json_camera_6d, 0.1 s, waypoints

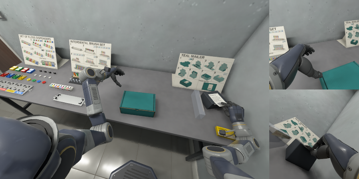R 593 101 686, 13 -35 93, -7 -93 -35, 0, tips 15 40 125, 16 54 126, 6 43 75, -10 40 66, -21 39 59. L -92 -71 707, 59 49 64, -13 84 -52, 86, tips 15 4 124, 21 -97 126, 4 -97 125, -13 -97 122, -28 -98 106. Base. Camera 661, 0 -67 -74
{"right": {"position": [0.593, 0.101, 0.686], "rotation": [-0.989, 0.015, 0.146, -0.065, -0.935, -0.349], "gripper": 0.000, "thumb": [0.015, 0.040, 0.125], "index": [0.016, 0.054, 0.126], "middle": [0.006, 0.043, 0.075], "ring": [-0.010, 0.040, 0.066], "little": [-0.021, 0.039, 0.059]}, "left": {"position": [-0.092, -0.071, 0.707], "rotation": [0.796, -0.222, -0.563, -0.133, 0.843, -0.521], "gripper": 0.086, "thumb": [0.015, 0.004, 0.124], "index": [0.021, -0.097, 0.126], "middle": [0.004, -0.097, 0.125], "ring": [-0.013, -0.097, 0.122], "little": [-0.028, -0.098, 0.106]}, "base": [0.000, 0.000, 0.000]}

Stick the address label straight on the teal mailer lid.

{"right": {"position": [0.593, 0.102, 0.685], "rotation": [-0.989, 0.027, 0.146, -0.076, -0.937, -0.341], "gripper": 0.000, "thumb": [0.016, 0.046, 0.123], "index": [0.018, 0.047, 0.124], "middle": [0.007, 0.043, 0.074], "ring": [-0.010, 0.040, 0.066], "little": [-0.021, 0.039, 0.059]}, "left": {"position": [-0.092, -0.071, 0.707], "rotation": [0.797, -0.220, -0.563, -0.134, 0.844, -0.519], "gripper": 0.087, "thumb": [0.015, 0.004, 0.124], "index": [0.021, -0.097, 0.126], "middle": [0.004, -0.097, 0.125], "ring": [-0.013, -0.097, 0.122], "little": [-0.028, -0.098, 0.105]}, "base": [0.000, 0.000, 0.000]}
